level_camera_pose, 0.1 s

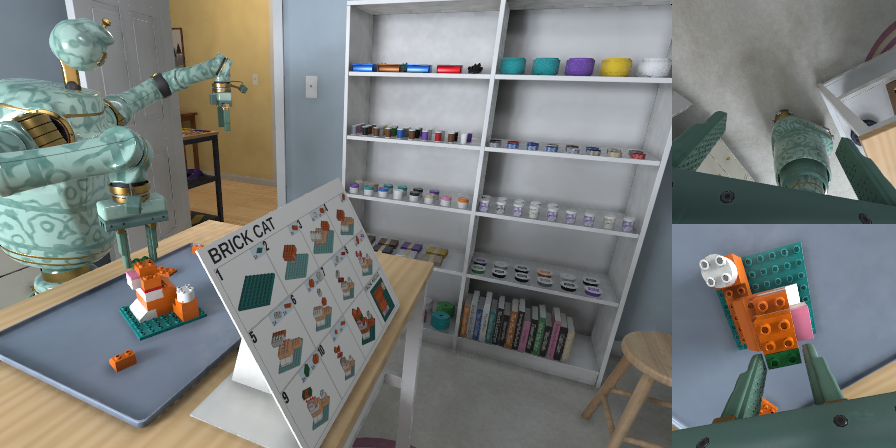R -377 346 740, 0 100 -1, -75 -1 -66, 37. L -416 187 1585, -1 100 0, 42 1 -91, 110. Base. Camera 462, 1 34 94, 100 -2 0
R406587435500600499425499434037 L396547646499600500542501409110 B500500500

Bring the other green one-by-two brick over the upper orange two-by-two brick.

R406586435500600499425499434045
